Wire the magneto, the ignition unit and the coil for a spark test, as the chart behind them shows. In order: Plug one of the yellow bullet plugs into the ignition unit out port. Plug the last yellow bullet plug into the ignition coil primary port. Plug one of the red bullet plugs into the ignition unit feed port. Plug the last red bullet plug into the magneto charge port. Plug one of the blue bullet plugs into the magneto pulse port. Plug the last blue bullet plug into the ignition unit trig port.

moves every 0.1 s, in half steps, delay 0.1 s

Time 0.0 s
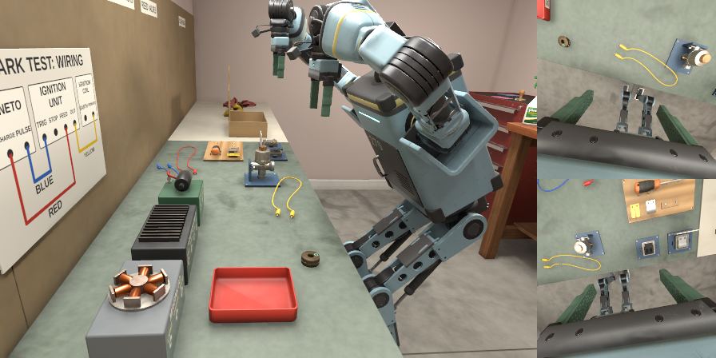C520 R506525575501600500487500599110e539502638 L532539480500600500488500599110e564508413

hold
E510493
E535477
E563458
E581446
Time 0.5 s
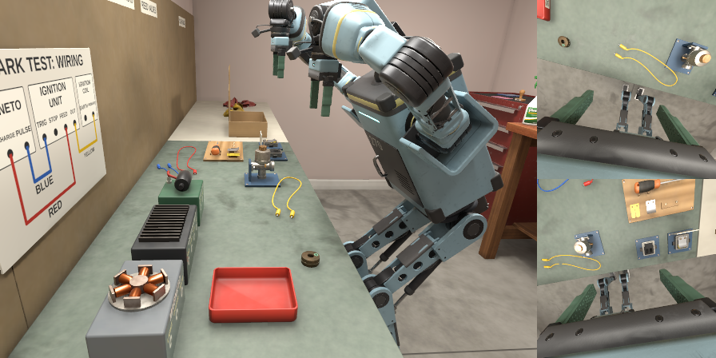C520 R506525575501600500487500599110e539502638 L532539480500600500488500599110e564508413

E576449
E551466
hold
hold
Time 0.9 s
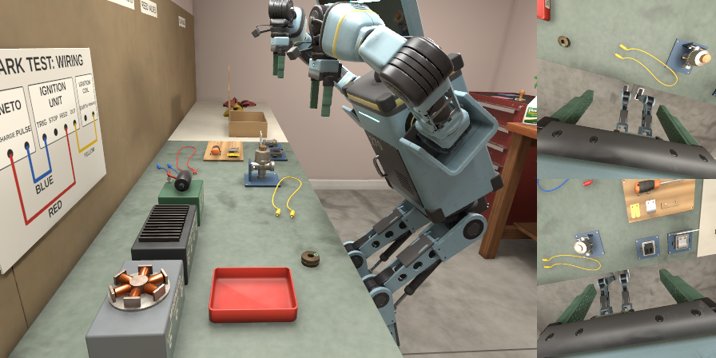C520 R506525575501600500487500599110e539502638 L532539480500600500488500599110e564508413

hold
hold
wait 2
R501504508499500502500 L496510499500494500496
R502508521499502504500 L490522497499486502485
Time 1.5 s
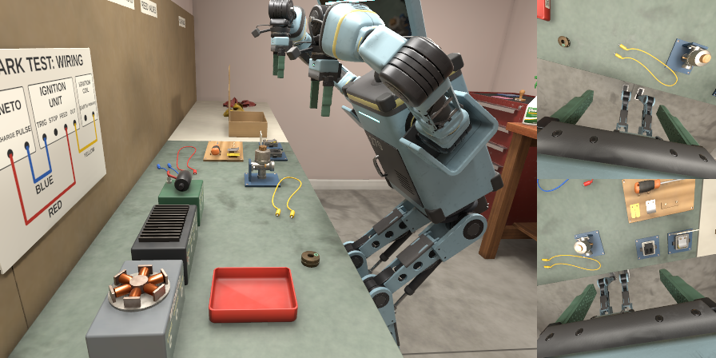C520 R506525576500600500487500599110e539502638 L532539480500600500487500599110e564508413

R501516538500502507500 L480540493500474503500
R503524557500502510500 L471556489499464504485
R505532574499504512500 L463572485496454505500
R506538586497504515500 L456582485496448505484
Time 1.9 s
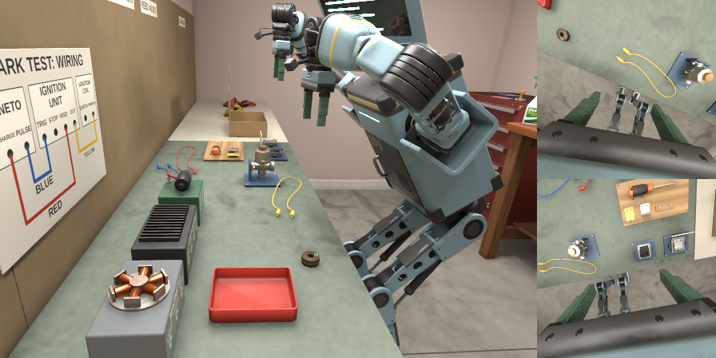C520 R506529585494600499488500599110e544508650 L527549478498600499465501594080e563513411

R506540594498504516500 L455586484498444506500e491524496
R506540594500506517500e552568571 L457586484498444506484e491520498
R507540592500506517500 L459586482495444506500
R506540589499504514500 L459588482494444505487
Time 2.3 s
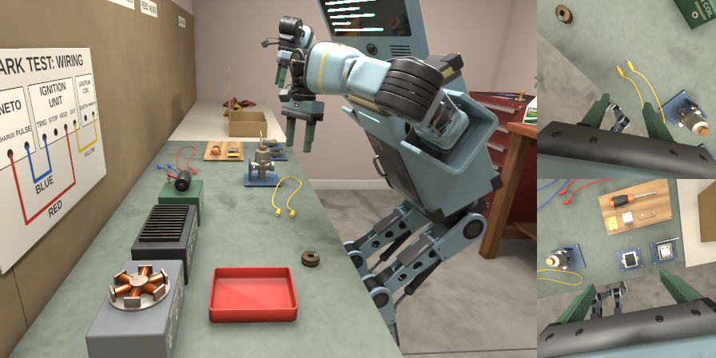C520 R508538606481598498492500600110e557523666 L518568474495600495430500571050e560518411

R505532578499504512500 L463586483495446504500
R505526564500504510500 L466584482495446504495
R504518542501502508500 L475578484495450504500
R501510526501502506500 L484568488496460502500e484522508
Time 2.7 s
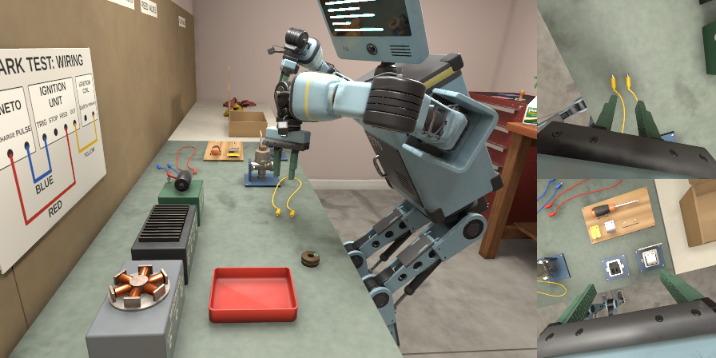C520 R509545622472596498495500600110e568533673 L510587470496599489407501536033e555526413

R500504513 L492548491496472502500e490510507
L496528495499482502500
L500512497
L500504500500498500500
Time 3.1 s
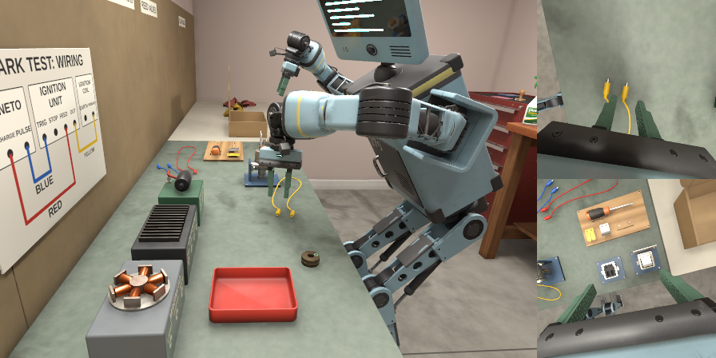C520 R509546624470595499495500600110e570534674 L508597469498599487401500517033e553528414

hold
hold
hold
hold
L502504501
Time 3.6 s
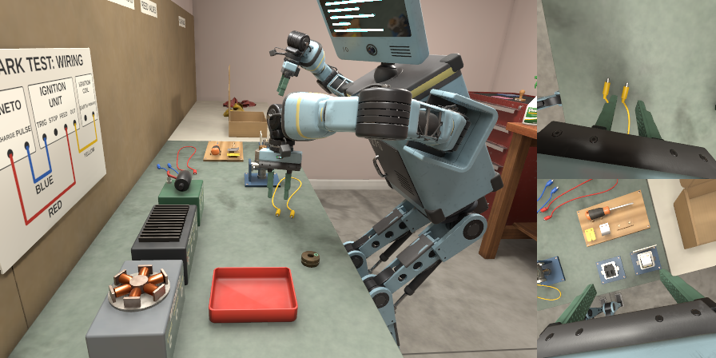C520 R509546624470596499496500600110e569534674 L508597469498599486401500517033e553528414

L502508504
L501510506
L501510506
L501510506
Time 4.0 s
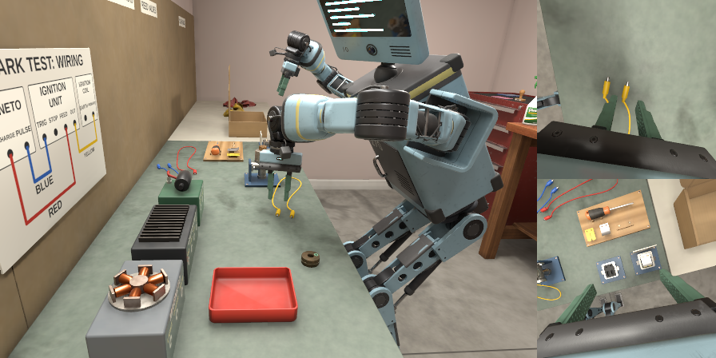C520 R509546624470596499496500600110e569534674 L508599470498599486401500517033e552529415

L501510506
L501510506
L501510506499502502500
L501510506
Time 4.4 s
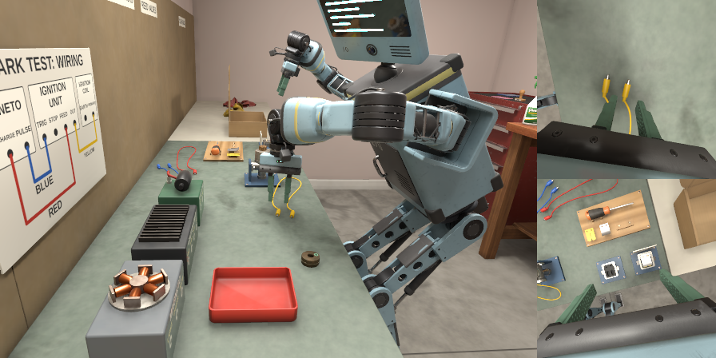C520 R509546624470596499496500600110e569534674 L508601471497599486402500518033e551530416

L502510501
L501510496
L500510493
L500510493
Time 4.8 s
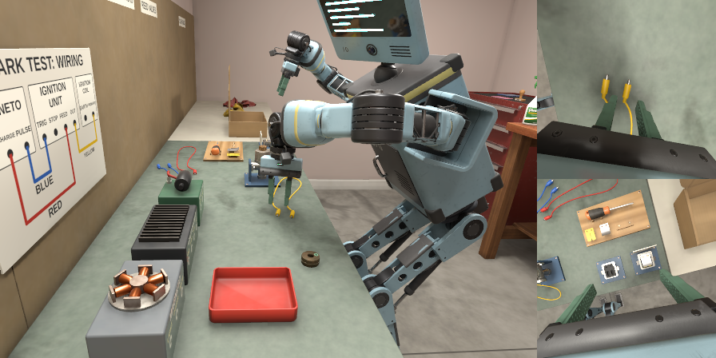C520 R509546624470596499496500600110e569534674 L509603471497599486402500518033e551531415

L499510494
L499508494
L500508493
L502510494
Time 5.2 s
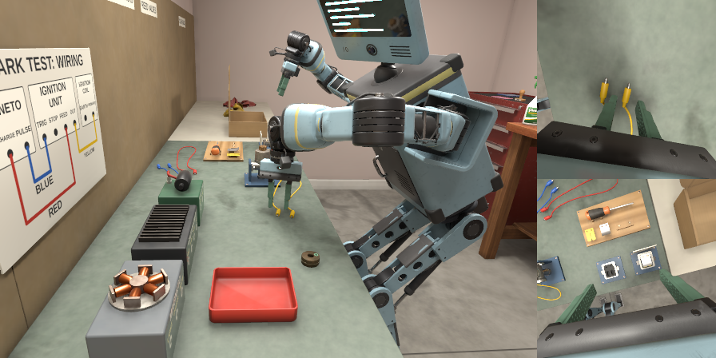C520 R509546624470596499496500600110e569534674 L509605469497599486402500518033e552532415

L501510496
L499510494
L499510494
L500510493
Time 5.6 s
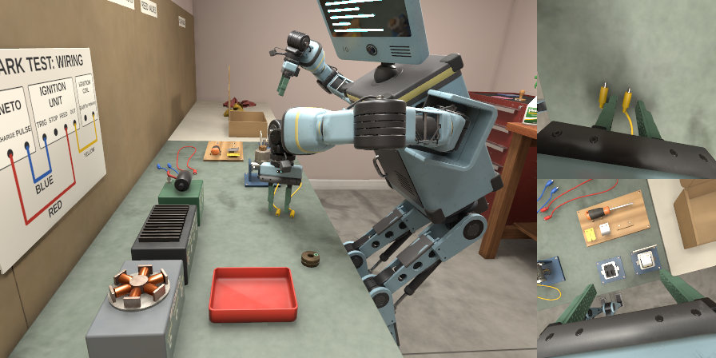C520 R509546624470596499496500600110e569534674 L509608468497599486402500518033e552533414

L502510494
L501510496
L500500500
hold
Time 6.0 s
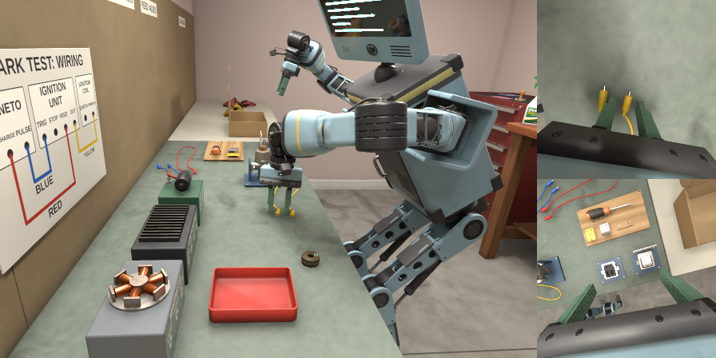C520 R510546624470596499496500600110e569534674 L509608468497599486402500518033e553534413

hold
hold
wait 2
L500500500500500500467
hold
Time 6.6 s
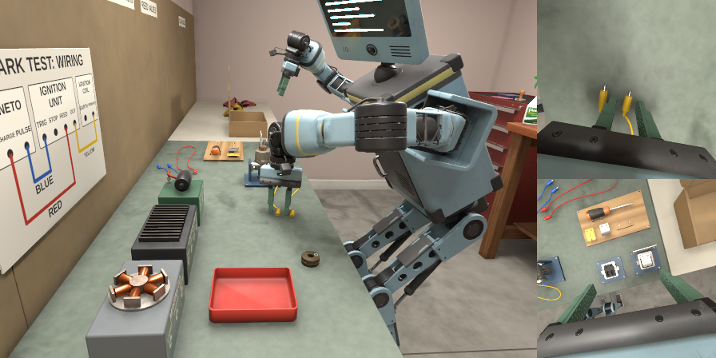C520 R509546624470596499496500600110e569534674 L509608468497599486402500518030e553534413

hold
hold
hold
hold
L499490502500504500500
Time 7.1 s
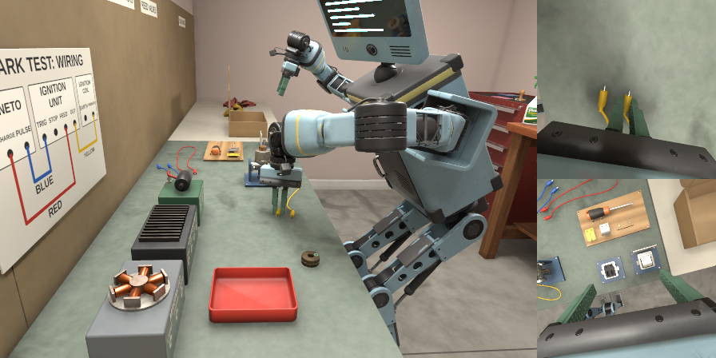C520 R509546624470596499496500600110e569534674 L509608468497599486402500518010e553534413

L499476502500510500500
L497456500500520500500
L492442497500530500500
L483438483500540500500
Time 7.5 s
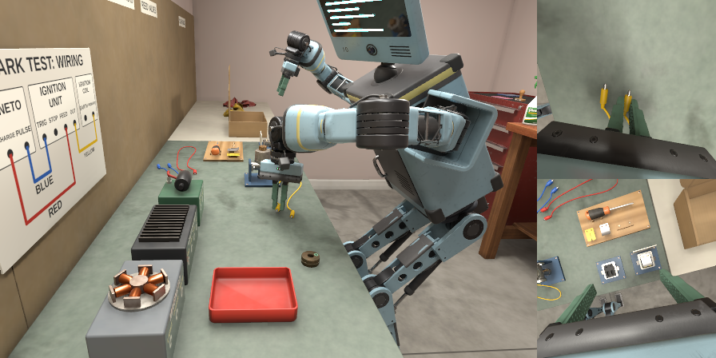C520 R509546624470596499496500600110e569534674 L508601468495599487404500529010e554530412

L474444468498548499500
L464460451498552499500e522486484
L457480441500552500500
L451494429499552502500
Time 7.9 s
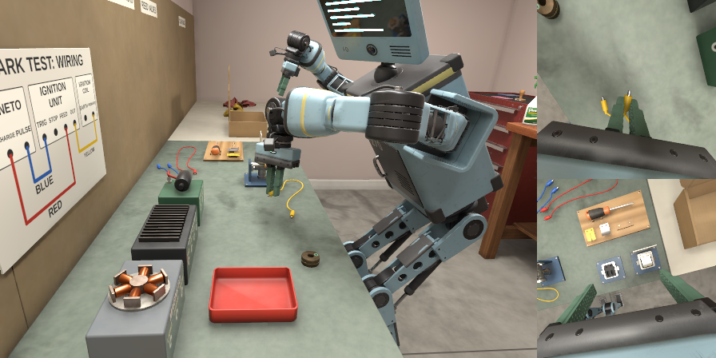C520 R509546624470596499496500600110e570534674 L501591460491599489421500562010e559528409

L447502424499552502500
L447504421497552500500
L445506422497552500500
L442512427499552502500e498512499
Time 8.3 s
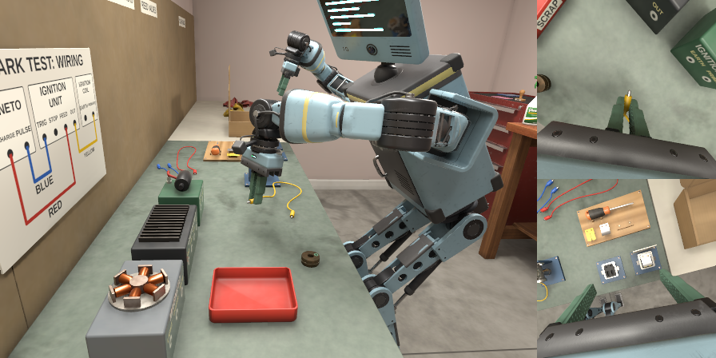C520 R509546624470596499496500600110e570534674 L489591443487599493451500587010e562532405

L440518433500550500500
L442526447500544500500
L446530465499534502500
L460526483499522502500
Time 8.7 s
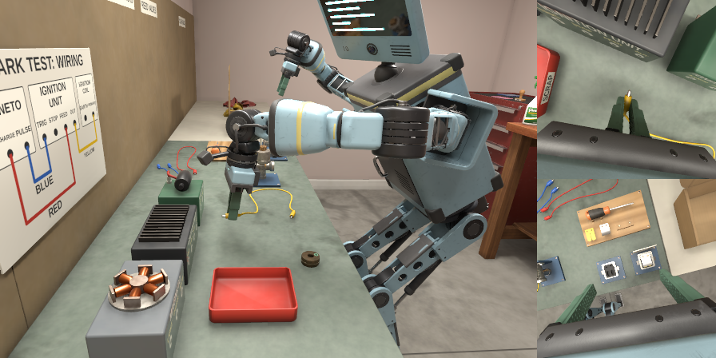C520 R509546624470596499496500600110e570534674 L476596430485599498483499599010e557536409

L475518494499512502500
L490508497499506502500
hold
hold
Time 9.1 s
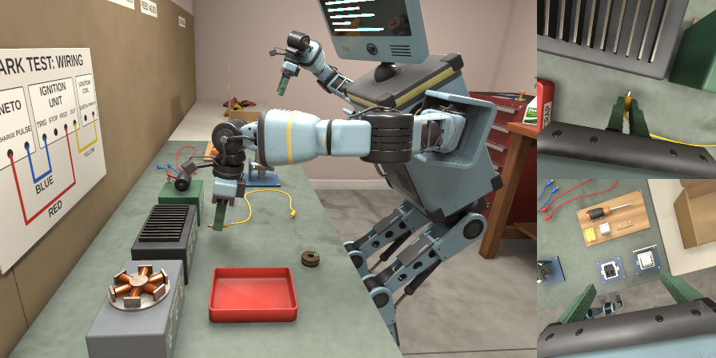C520 R509546624470596499496500600110e570534674 L471599428484599499492500600010e555538410

L500500503
hold
hold
hold
